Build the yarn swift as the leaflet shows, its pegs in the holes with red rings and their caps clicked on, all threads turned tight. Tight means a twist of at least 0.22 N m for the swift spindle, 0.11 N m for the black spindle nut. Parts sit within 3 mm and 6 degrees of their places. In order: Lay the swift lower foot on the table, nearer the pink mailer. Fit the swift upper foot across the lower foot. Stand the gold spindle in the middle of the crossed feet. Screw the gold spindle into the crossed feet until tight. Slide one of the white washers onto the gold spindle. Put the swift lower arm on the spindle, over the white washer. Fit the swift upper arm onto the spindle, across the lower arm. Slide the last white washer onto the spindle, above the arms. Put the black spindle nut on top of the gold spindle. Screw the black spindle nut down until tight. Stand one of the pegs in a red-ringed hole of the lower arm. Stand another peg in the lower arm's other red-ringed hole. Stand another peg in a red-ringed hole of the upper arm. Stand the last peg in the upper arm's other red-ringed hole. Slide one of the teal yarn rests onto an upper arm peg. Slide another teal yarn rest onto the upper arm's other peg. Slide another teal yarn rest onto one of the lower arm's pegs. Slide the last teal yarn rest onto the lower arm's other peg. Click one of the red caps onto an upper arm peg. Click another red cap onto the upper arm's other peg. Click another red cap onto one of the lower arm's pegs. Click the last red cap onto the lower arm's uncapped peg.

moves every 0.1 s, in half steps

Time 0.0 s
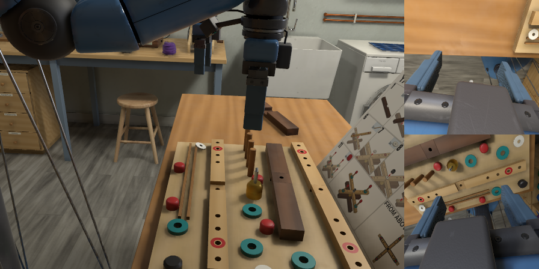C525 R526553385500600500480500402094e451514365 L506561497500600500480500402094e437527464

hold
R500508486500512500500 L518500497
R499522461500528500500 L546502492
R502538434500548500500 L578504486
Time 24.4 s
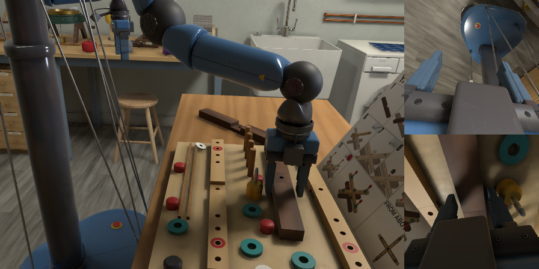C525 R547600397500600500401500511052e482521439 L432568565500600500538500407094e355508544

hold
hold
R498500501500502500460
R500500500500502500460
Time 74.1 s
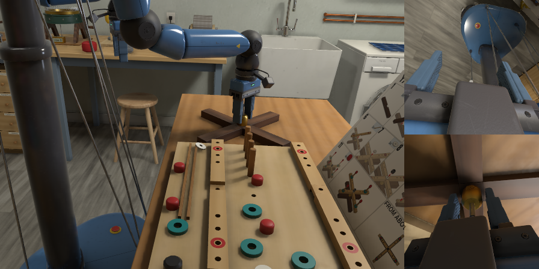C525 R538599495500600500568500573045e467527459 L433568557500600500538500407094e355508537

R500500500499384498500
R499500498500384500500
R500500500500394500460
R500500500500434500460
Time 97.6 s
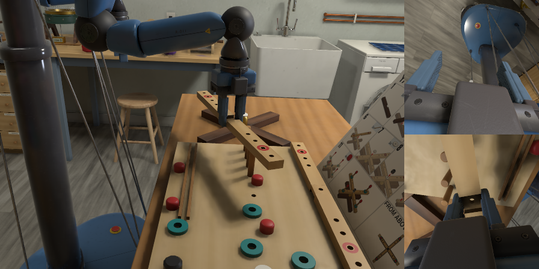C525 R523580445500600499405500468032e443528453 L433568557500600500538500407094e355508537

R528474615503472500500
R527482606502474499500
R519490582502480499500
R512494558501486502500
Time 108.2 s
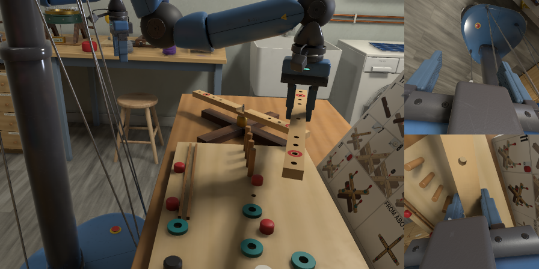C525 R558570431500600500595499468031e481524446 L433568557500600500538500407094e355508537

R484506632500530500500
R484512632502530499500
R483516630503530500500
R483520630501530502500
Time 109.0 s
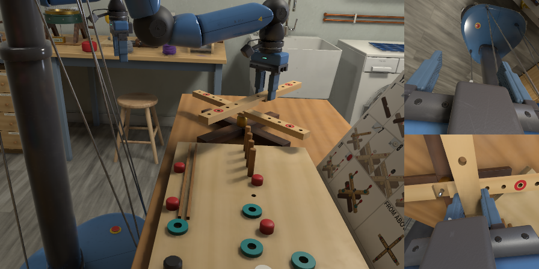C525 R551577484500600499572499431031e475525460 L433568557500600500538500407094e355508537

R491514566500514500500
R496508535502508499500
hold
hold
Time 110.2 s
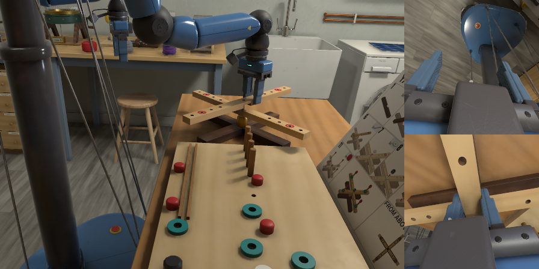C525 R545587501500600500565500424031e474525463 L433568557500600500538500407094e355508537

R499514498
R500514500
R498512501
R500506500
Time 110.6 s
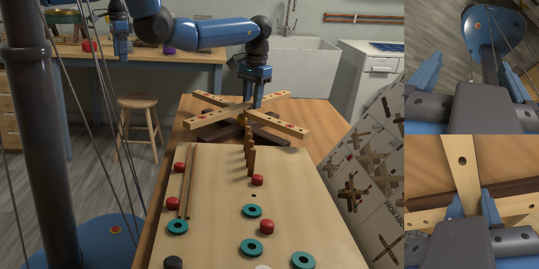C525 R545590501500600500565500424031e474525463 L433568557500600500538500407094e355508537

R500502500
hold
hold
R501500502
R501502502
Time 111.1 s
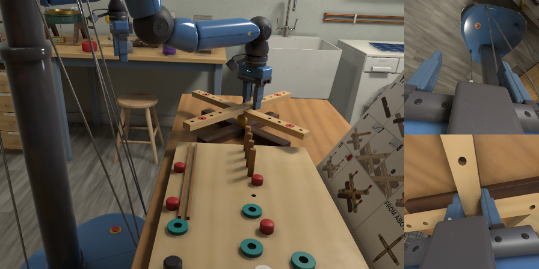C525 R545590501500600500565500424031e474525463 L433568557500600500538500407094e355508537

R498502501
hold
R496502498
R498502497
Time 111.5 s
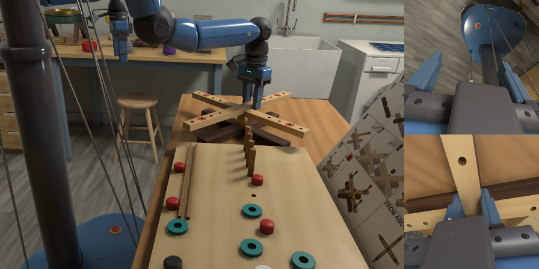C525 R545591501500600500565500424031e474525463 L433568557500600500538500407094e355508537

R500500497
R503500498
R502502499
R498502501
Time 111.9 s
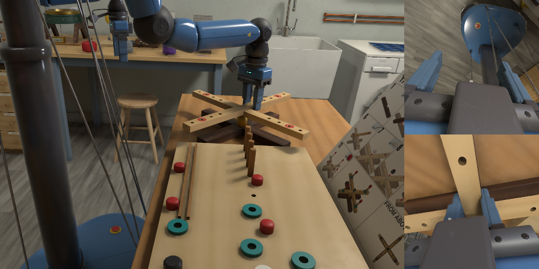C525 R545591501500600500565500424031e474525463 L433568557500600500538500407094e355508537

hold
hold
hold
R500502500
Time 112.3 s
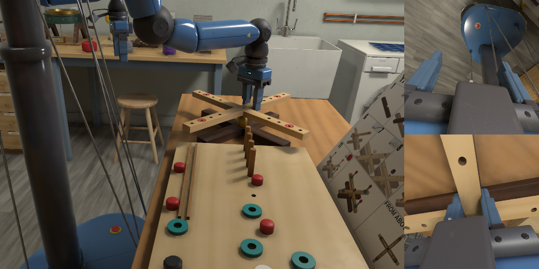C525 R545592501500600500565500424031e474525463 L433568557500600500538500407094e355508537

R500508500498500501517
hold
hold
hold
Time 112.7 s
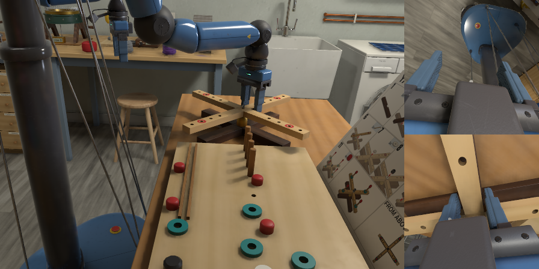C525 R545593501500600499565500424048e475525464 L433568557500600500538500407094e355508537

hold
hold
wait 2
R498470494
R497442482500506500500
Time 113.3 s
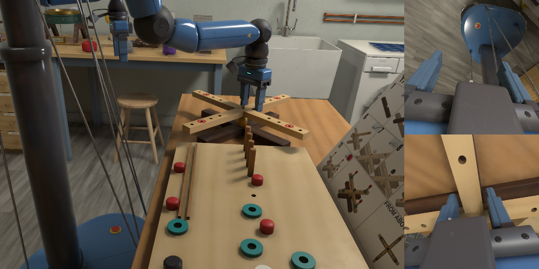C525 R545590500500600499565500424048e474525463 L433568557500600500538500407094e355508537

R495430449502516499500
R490432414500526500500
R485448390500534500500
R484468381501536502500
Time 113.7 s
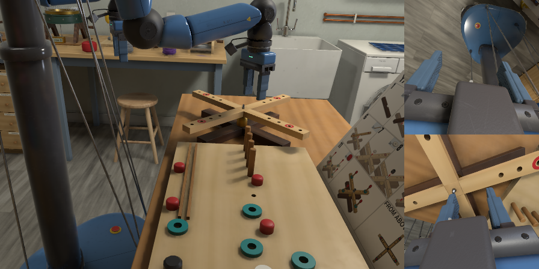C525 R543576484501600500550500414048e468527457 L433568557500600500538500407094e355508537

R486484387500534503500
R488492405498528501500
R491498430497520500500
R493500449497516500500
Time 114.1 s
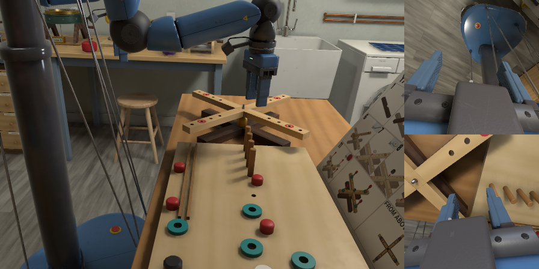C525 R541574463500600500531500405048e462528453 L433568557500600500538500407094e355508537

R493500439498520501500
R490502414500526500504
R486504392500532500500
R484506378498538501500
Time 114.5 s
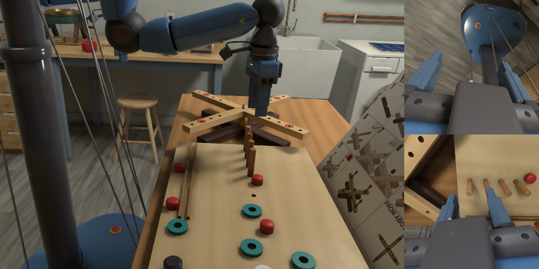C525 R539574448500600501516501401048e460528451 L433568558500600500538500407094e355508537

R485508373498540501500
R487510372499538498500
R485514373497538500500
R485516373498538501500
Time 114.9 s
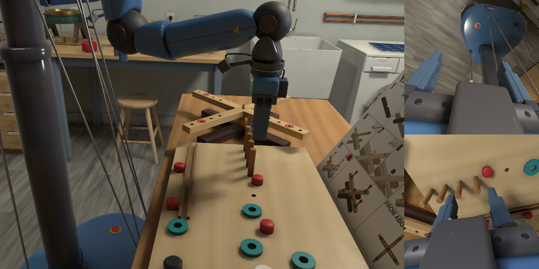C525 R536577416500600501482501402052e463528447 L433568557500600500538500407094e355508537

R486516374498538501500
R485520373497538500500
R487522372497538500500
R485522373500538500500
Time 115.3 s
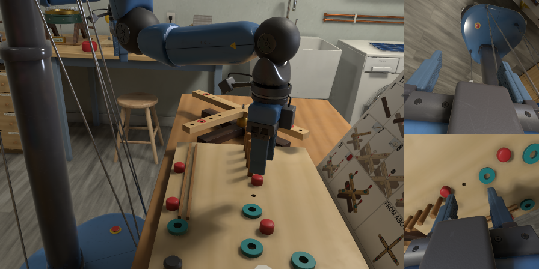C525 R533581388500600500454500411052e470526438 L433568557500600500538500407094e355508537

R486524374500540500500
R486526374498538501500
R486524377497536500500
R489522385497536500500
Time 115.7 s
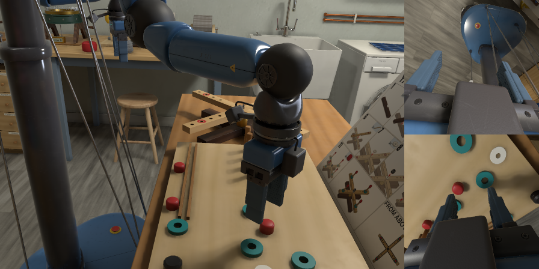C525 R530587361500600501431501428052e478519421 L433568557500600500538500407094e355508537

R491516408498528501500
R495510437498518501500
R498506470499510498500
hold
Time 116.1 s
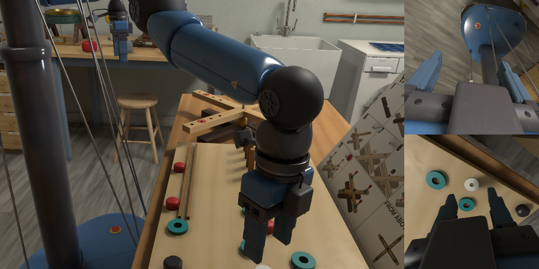C525 R528590346500600501421500439052e483512409 L433568557500600500538500407094e355508537

R500498500
hold
R500504500
R500530500
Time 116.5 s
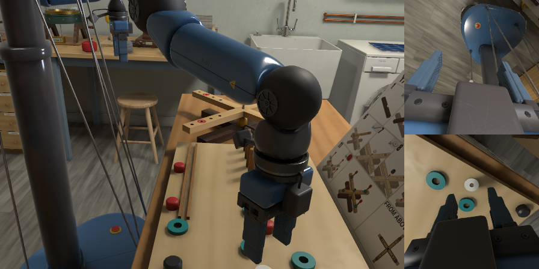C525 R528590346500600500420500440052e483512409 L433568558500600500538500407094e355508537

R502556499498500501500
R502556499
R500542500
R500522500
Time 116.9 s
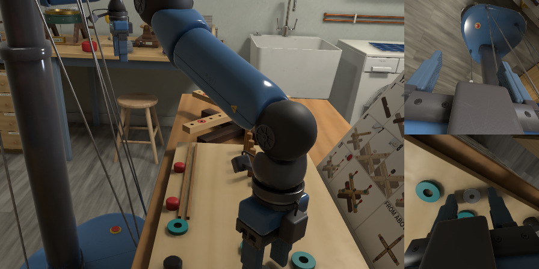C525 R528600346500600500420500440052e486508405 L433568557500600500538500407094e355508537

hold
hold
R498500501500500500460
R500500500500500500460
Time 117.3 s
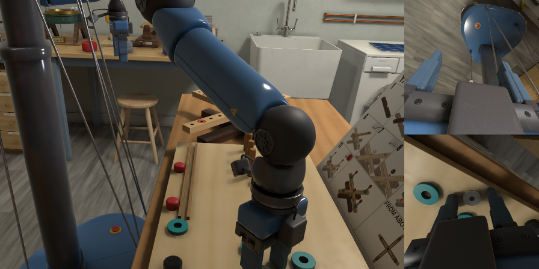C525 R528602346500600500420500440052e487507404 L433568557500600500538500407094e355508537

R500500500500500500460
hold
R500500500500500500460
R500498500500500500471
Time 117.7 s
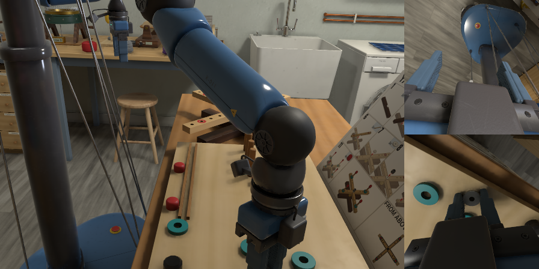C525 R528602346500600500420500440029e487507404 L433568557500600500538500407094e355508537

hold
hold
R502472506500498500500
R503444515500496500500
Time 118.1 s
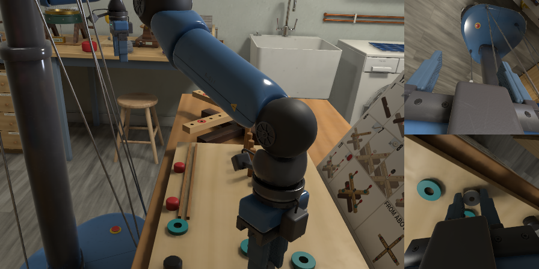C525 R529598347500600499421500439028e486509406 L433568557500600500538500407094e355508537

R502434538500490500500
R504432561500484500500
R507436581501478502500
R509446602503472500500
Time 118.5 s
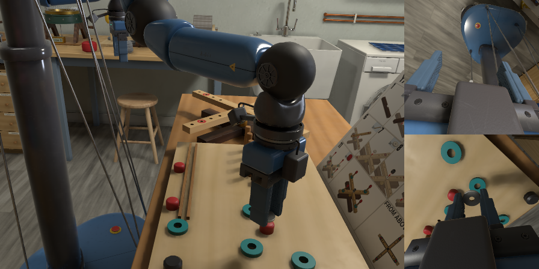C525 R530584362500600499430499429028e479519420 L433568557500600500538500407094e355508537

R509460609502472499500
R509472605500472500500
R507482586501476502500
R505490558503484500500
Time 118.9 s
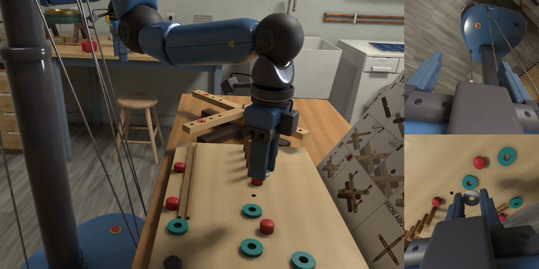C525 R531578382500600499445499417028e472525435 L433568558500600500538500407094e355508537

R505494551503486500500
R505492563500484500500
R507490586500478500500
R509490609500470500500
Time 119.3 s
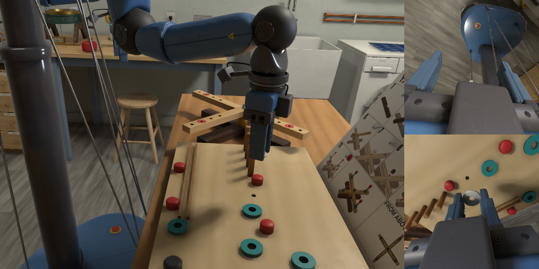C525 R532576395500600500455500411028e467527442 L433568557500600500538500407094e355508537

R511490622500466500500
R511492625502466499500
R510494623503468500500
R510496623503468500500
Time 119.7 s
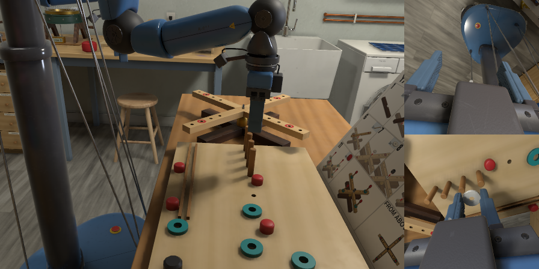C525 R534574426500600499482499402028e460528449 L433568558500600500538500407094e355508537

R513500624502466499500
R513504624502466499500
R511504625503468500500
R511504625503466500500
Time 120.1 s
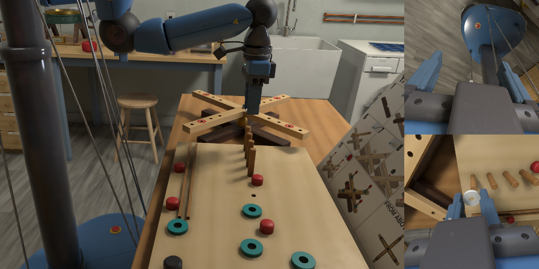C525 R536575454500600499508499400028e457529452 L433568557500600500538500407094e355508537

R512506627502466499500
R514508626502466499500
R511510622501468502500
R512510619501468502500
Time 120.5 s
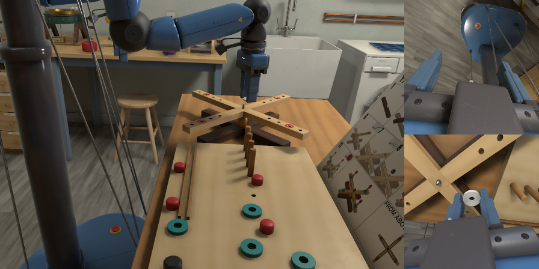C525 R538577481500600499533499406028e462528455 L433568557500600500538500407094e355508537

R510508603502472499500
R508504576502480499500
R505502545503488500500
R503500518
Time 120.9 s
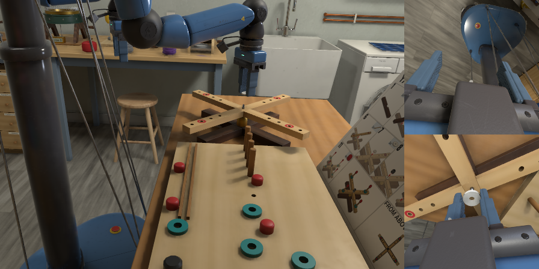C525 R539578495500600500546500411028e468527460 L433568558500600500538500407094e355508537

R502500503
hold
hold
hold
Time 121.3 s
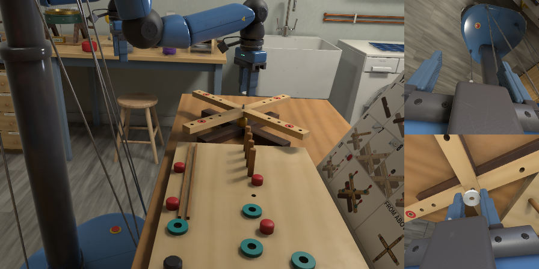C525 R539578496500600500546500411028e468527460 L433568557500600500538500407094e355508537

R493512497503500493500
R488524494507500485500
R491524494508500484500
R494520495505500487500
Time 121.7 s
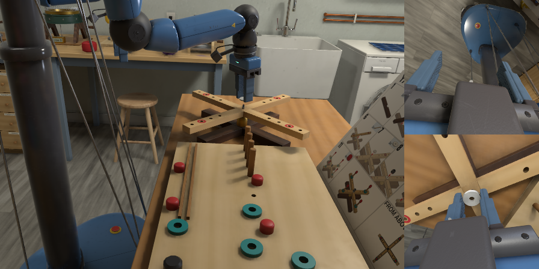C525 R538583495509599505546500411028e462528457 L433568557500600500538500407094e355508537

R496518498505500489500
R497516500504500492500
R500516500
R500518500
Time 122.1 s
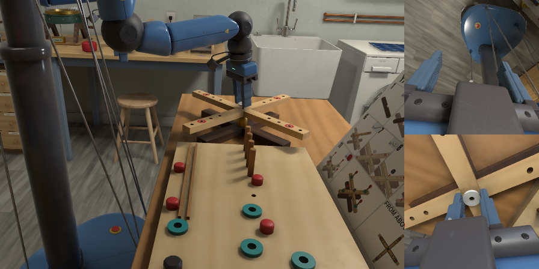C525 R537587494514599507546500411028e458529454 L433568557500600500538500407094e355508537

R500514500
R499508498
R500504500
R504502502498500504500
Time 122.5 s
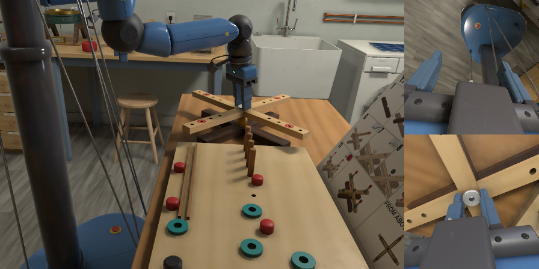C525 R537588494514599507546500411028e458529455 L433568557500600500538500407094e355508537

R504502502494500512500
R503502500491500519500
R501502502493500517500
R498504501494500512500
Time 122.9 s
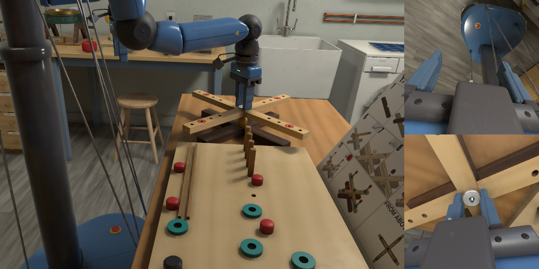C525 R538589495502600501546500411028e465528458 L433568557500600500538500407094e355508537

R497502500496500505500
hold
hold
hold
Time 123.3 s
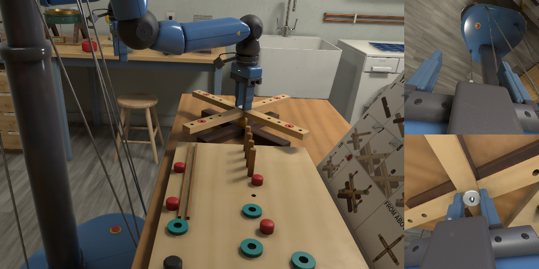C525 R537589495501600500546500411028e466528459 L432568557500600500538500407094e355508537

hold
hold
R500502500
hold
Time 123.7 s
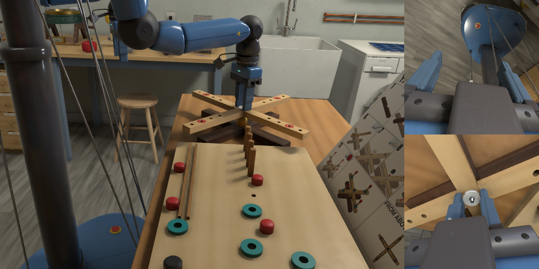C525 R537589495500600500546500411028e466528459 L433568557500600500538500407094e355508537

hold
hold
R500500500
R500500500500500500517
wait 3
